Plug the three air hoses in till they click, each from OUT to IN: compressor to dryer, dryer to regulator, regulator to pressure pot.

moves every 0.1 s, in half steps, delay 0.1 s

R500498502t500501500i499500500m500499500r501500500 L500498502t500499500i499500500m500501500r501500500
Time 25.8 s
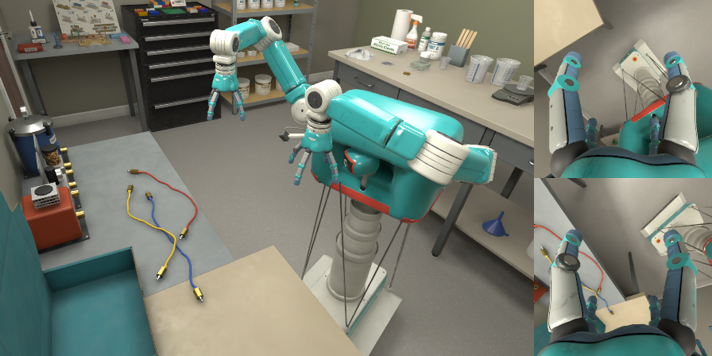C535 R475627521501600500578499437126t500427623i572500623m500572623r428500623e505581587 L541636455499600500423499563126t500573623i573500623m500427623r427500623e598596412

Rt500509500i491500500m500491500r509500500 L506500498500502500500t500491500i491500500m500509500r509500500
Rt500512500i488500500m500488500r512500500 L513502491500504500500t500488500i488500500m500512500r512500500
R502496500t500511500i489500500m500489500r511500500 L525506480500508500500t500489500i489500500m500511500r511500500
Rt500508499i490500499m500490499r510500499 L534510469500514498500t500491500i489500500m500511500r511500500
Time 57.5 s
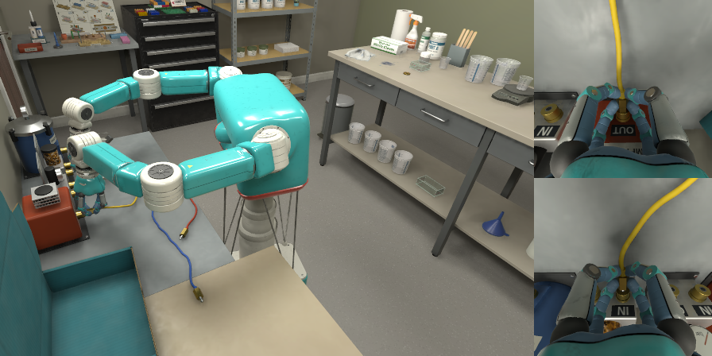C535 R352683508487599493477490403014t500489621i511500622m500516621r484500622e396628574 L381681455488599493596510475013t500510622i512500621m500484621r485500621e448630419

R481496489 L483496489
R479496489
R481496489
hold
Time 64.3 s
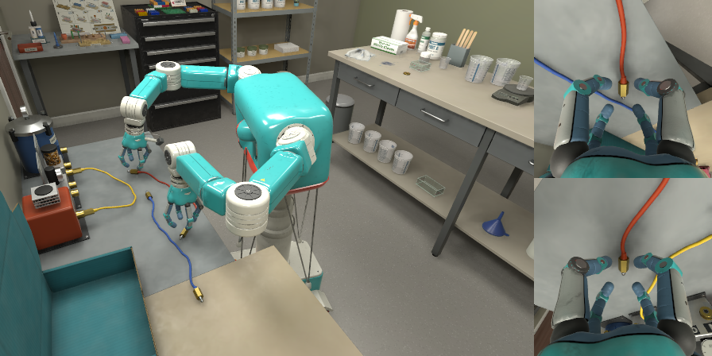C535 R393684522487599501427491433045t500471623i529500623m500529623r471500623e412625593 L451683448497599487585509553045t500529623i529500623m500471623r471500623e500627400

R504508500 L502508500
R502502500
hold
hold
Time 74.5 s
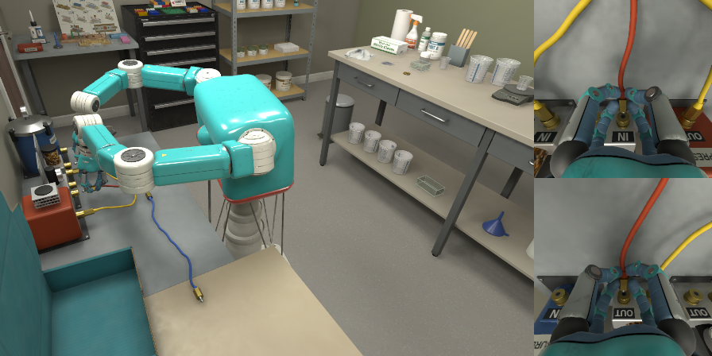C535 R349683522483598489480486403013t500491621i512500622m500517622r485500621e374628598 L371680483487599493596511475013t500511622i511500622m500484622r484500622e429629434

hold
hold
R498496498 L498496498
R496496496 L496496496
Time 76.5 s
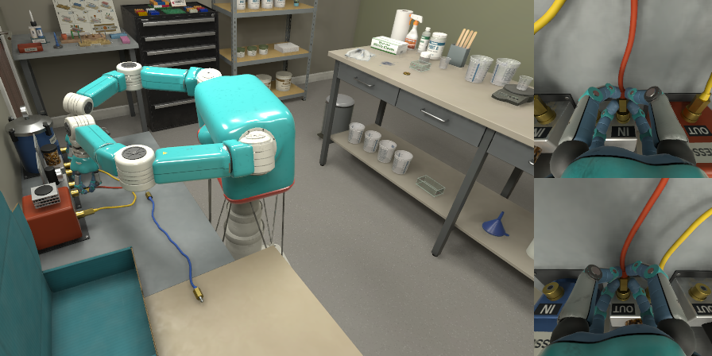C535 R344683519483598490480486403013t500491621i513500622m500517622r486500621e374628593 L367680481489599493596509475013t500511622i511500622m500484622r484500622e428629436

R483496489 L479498485
R481496489 L477498484
L475498482
L477498486
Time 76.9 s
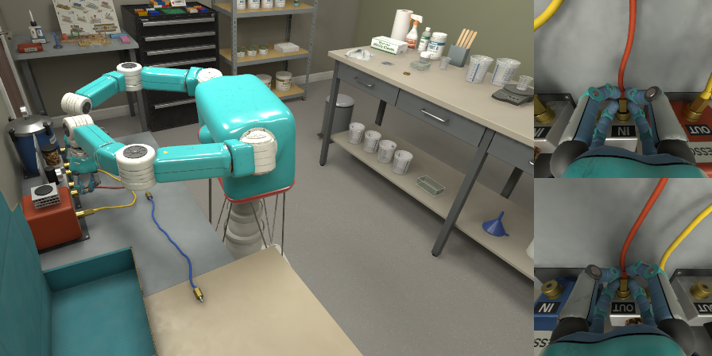C535 R344683518484598490480487403013t500491621i513500622m500517622r486500621e374629592 L366680480489599493596509475013t500511622i511500622m500484622r484500622e428629437

hold
hold
R481498489496500504500
R481498489494500506500
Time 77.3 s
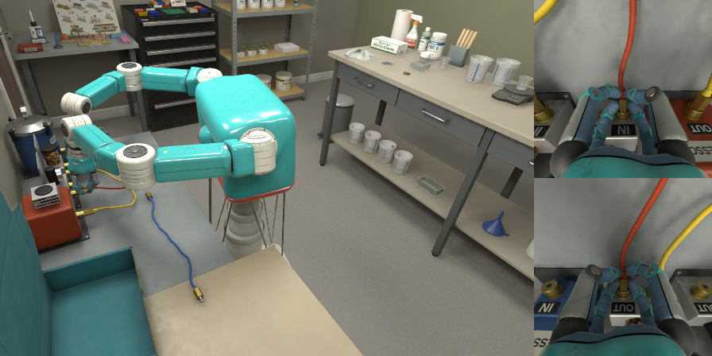C535 R344683518484598490480487403013t500491621i513500622m500517622r486500621e374629592 L366680480490599493596508475013t500511622i511500622m500484622r484500622e427629438

R481498489495500508500
R481500489495500508500
hold
R479498489496496504500
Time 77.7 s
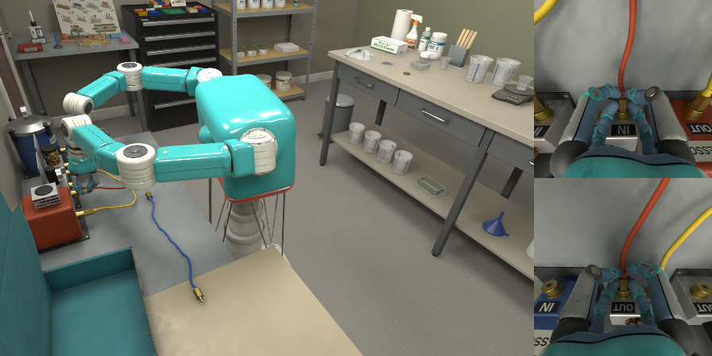C535 R344683518481598489480485403013t500491621i512500622m500517622r486500621e374629593 L366680480490599493596508475013t500511622i511500622m500484622r484500622e427629438

R479496489500494500500
R479496489500494498500
R479496489500498498500
R481496487500502500500
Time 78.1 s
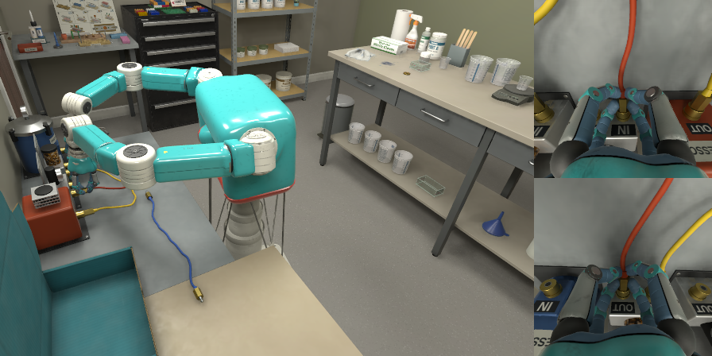C535 R343683518484598489483487402013t500491621i513500622m500517622r486500621e374629593 L366680480490599493596508475013t500511622i511500622m500484622r484500622e427629438

R481494487502504500500
R481494487500506500500e501488486
R481496487498506502500
R481496487496506504500
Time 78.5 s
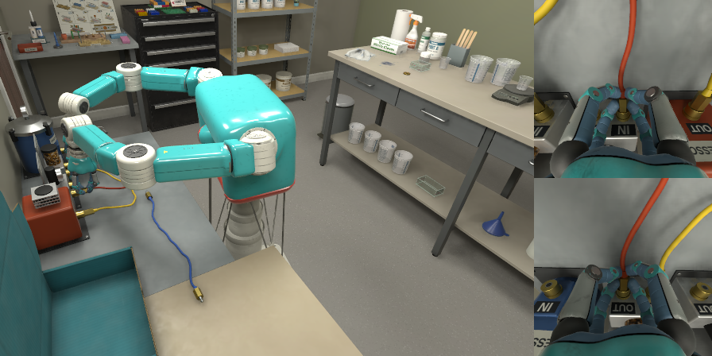C535 R343683518487599492480490403013t500491621i513500622m500517622r486500621e374628590 L366680480490599493596508475013t500511622i511500622m500484622r484500622e427629438

R483498487494508506500
R483498487495506508500
R481498487494502506500
R479498487494498504500
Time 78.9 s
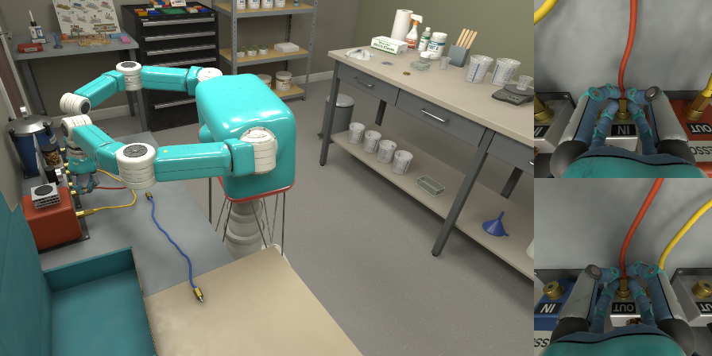C535 R344683518484598492477488404013t500491621i512500622m500517622r486500621e374627591 L366680480490599493596508475013t500511622i511500622m500484622r484500622e427629438

R479498487496496504500
R477496488496496504500
hold
hold
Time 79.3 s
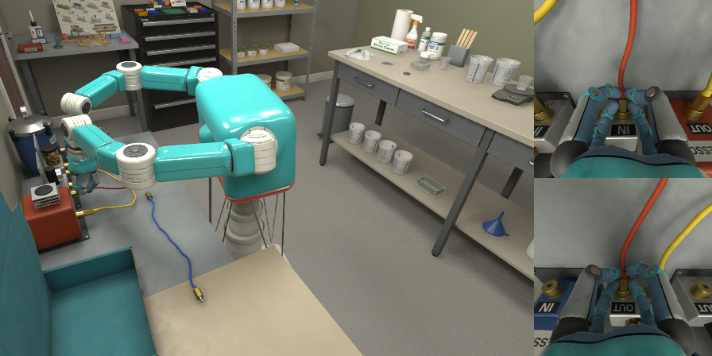C535 R344683518484598491480488403013t500491621i513500622m500517622r486500621e374628591 L366680480490599493596508475013t500511622i511500622m500484622r484500622e427629438

R485498491 L487496491
R492498495 L494496494
R498498500 L500496498
R502498502498500502500 L504496502
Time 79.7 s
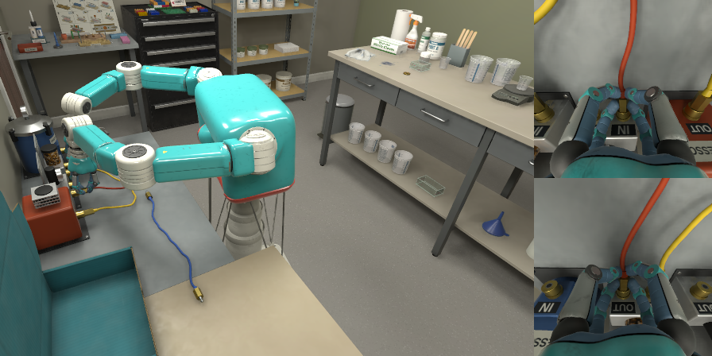C535 R344683518483598490480486403013t500491621i513500622m500517622r486500621e374627593 L366680480489599493596509475013t500511622i511500622m500484622r484500622e428629437

R504498504 L504496502
L504496502
hold
hold
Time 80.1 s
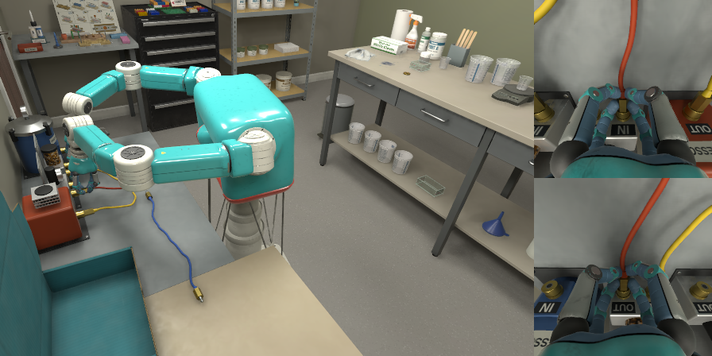C535 R344683518483598489480486403013t500491621i512500622m500517622r486500621e374627594 L366680480488599492596510475013t500511622i511500622m500484622r484500622e428629436

Rt500525480i463500466m500462468r536500468 Lt500474478i463500465m500539466r538500466
Rt500511491i479500484m500476485r522500485 Lt500488490i479500484m500524484r523500484
Rt500491501i503500499m500499499r499500499 Lt500507499i504500498m500500498r500500498
Rt500484502i512500501m500508501r489500501 Lt500514501i514500501m500491501r491500501
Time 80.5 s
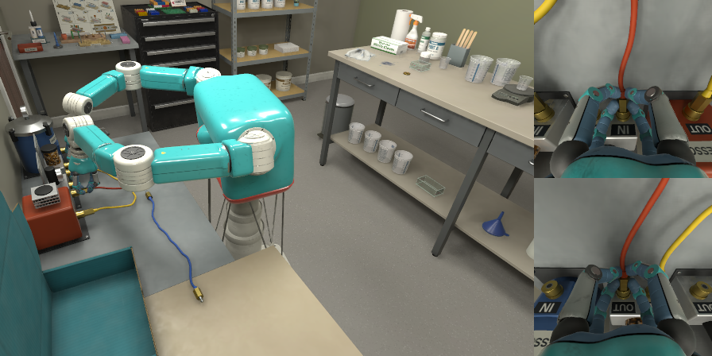C535 R344683518483598489480486403013t500491621i513500622m500517622r485500621e374627594 L366680480488599492596510475013t500511621i511500622m500484622r484500622e428628436

Rt500483503i514500502m500509502r488500502 Lt500515502i515500501m500489501r489500501
Ri513500502m500509502r488500502 L504498502t500512503i514500503m500490502r490500502
Rt500496501i506500501r494500501 Lt500504501i506500501m500495501r495500501
Ri501500500m500501500r499500500 Li501500500m500499500r499500500
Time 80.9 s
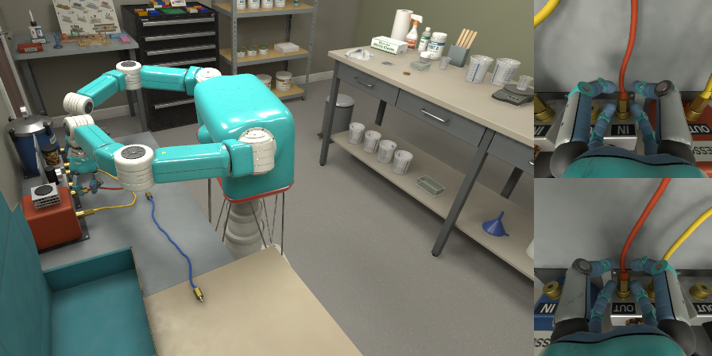C535 R344684519483598489480486403039t500473623i526500623m500526623r474500623e374628594 L367680480488599492596510475039t500527623i526500623m500474623r474500623e428629436

R502492500t500502500r502500500 L502494502t500498500i499500500m500501500r501500500
R504488502 L504490504
R508482503m500499500 L508484503t500499500
R512476505500502500500 L512476503i499500500
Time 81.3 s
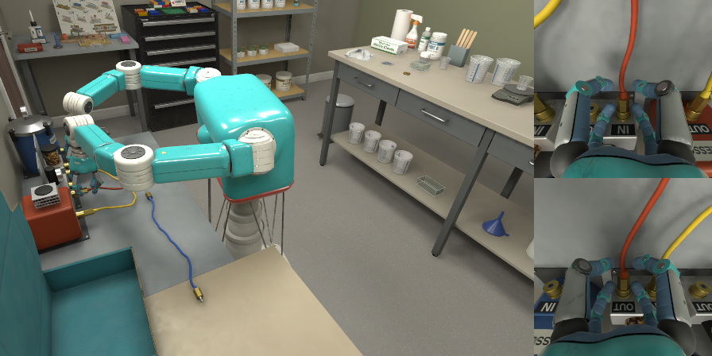C535 R344682519483598489480486403038t500475623i526500623m500526623r474500623e374627595 L367679480488599492596510476038t500525623i526500623m500474623r474500623e428628436

R518468505500504500500 L520468499500496500500
R526458502500508500500 L529460490500490500500
R534452496500514500500t500496500i503500500m500503500r496500500 L542456477500486500500t500504500i504500500m500496500r497500500
R541448489500520498500 L554456466500480500500
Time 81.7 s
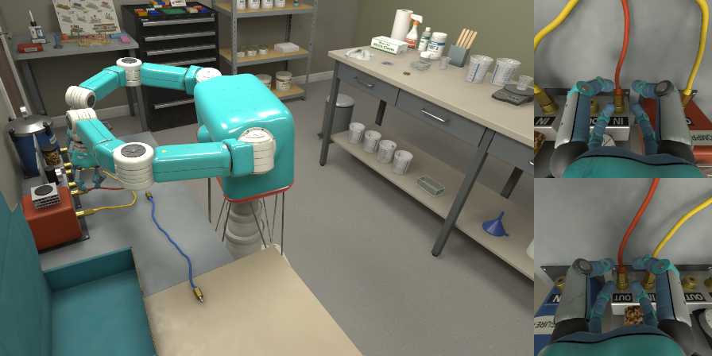C535 R348676520482598490476486404037t500475623i526500623m500526623r475500623e374624595 L371674479489599492597510479037t500525623i525500623m500474623r474500623e429625433

R549452484502526498500i503500500m500503500 L565460453500474500500m500497500r497500500
R553456478502532498500 L574464443500468500500e545492425
R558466474500536498500e503474464 L583472432500464500500
R560476472500538498500e505474462 L587480426500462498500
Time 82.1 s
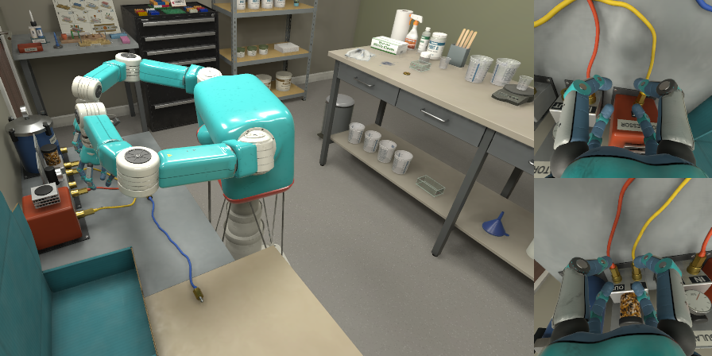C535 R357666516481598494458487410044t500471623i529500623m500528623r471500623e375618591 L384665469490599490599510498044t500529623i529500623m500471623r471500623e437621419

R560482470500540498500e504486474 L589484423500460500500e573472425
R560492470500542496500e507490453 L591492423500460498500e579470428
R560490468500542496500 L589490423500460498500e587482432
R560496470500540498500 L591496423500460500500e594490437
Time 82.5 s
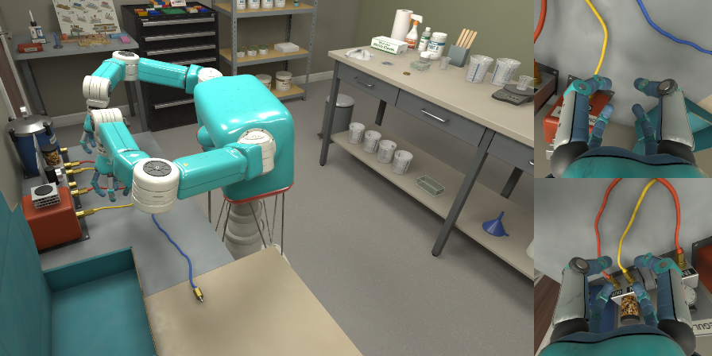C535 R370663510482598499433487427044t500471623i529500623m500529623r471500623e376614582 L403663452493599488596510527044t500529623i529500623m500471623r471500623e452616402

R560498470500540498500 L591498421500460500500
R560498470500542496500 L591496423500458498500
R560498468500542496500 L591498423500458498500
R560498470498540498500 L589498423500460500500
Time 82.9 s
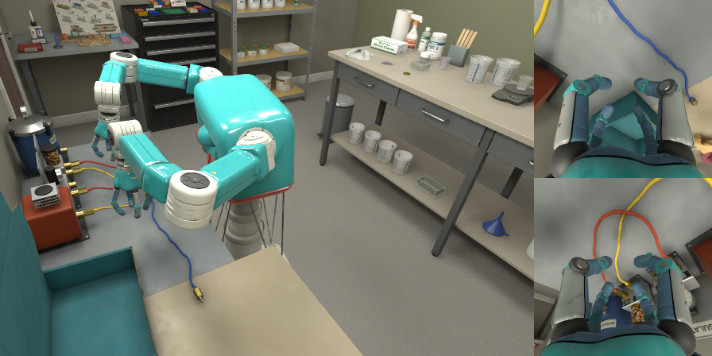C535 R383662503484599505414489450044t500471623i529500623m500529623r471500623e378612571 L423662435497599487583510555044t500529623i529500623m500471623r471500623e475614390

R560500470498540498500 L589498423500460500500
R560502470498542498500 L591500423500460498500
R558506470498542498500 L591504423500460498500
R558510470500540498500 L591510423500460500500
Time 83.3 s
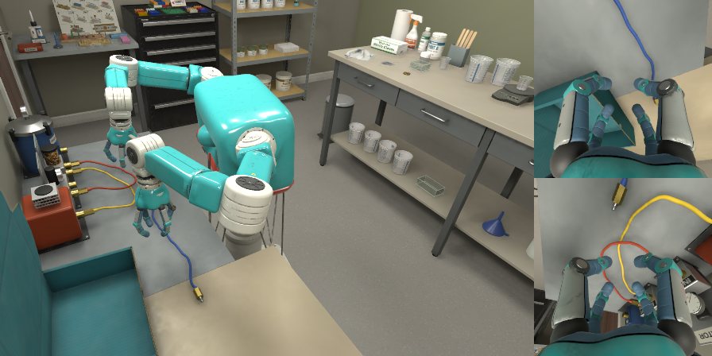C535 R396663496487599509403489479044t500471623i529500623m500529623r471500623e382612560 L442663418502599487562509578044t500529623i529500623m500471623r471500623e503611385

R554514472500538498500 L585514428498462500500
R548518474498534498500 L575516434498466500500
R541518479498528498500 L564516445500472500500
R533516482498522498500 L551516456500478500500
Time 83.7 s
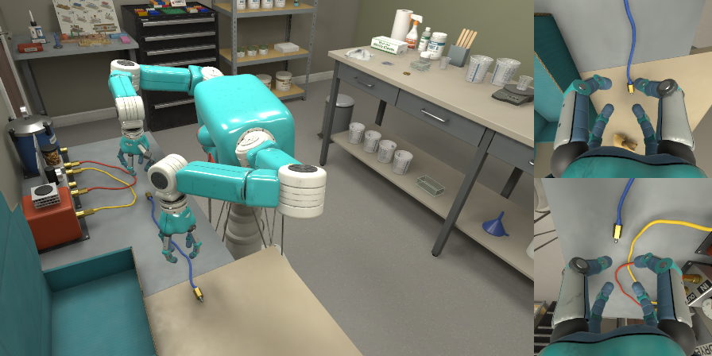C535 R407666489491599512401490508044t500471623i529500623m500529623r471500623e386613551 L461666402505599488538509592044t500529623i529500623m500471623r471500623e528605392

R525514486498518500500 L540514467500484500500
R515512491500512500500 L526510478500488500500
R510506495500506500500 L515506489
L506502496500498498500
